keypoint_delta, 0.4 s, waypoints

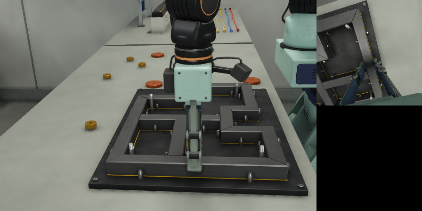R 52 349 619, 0 100 0, -12 0 -99, 30. Base. Camera 1251, -2 37 93, 100 5 0

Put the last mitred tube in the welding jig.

R501500501500500510498500490 B500500500
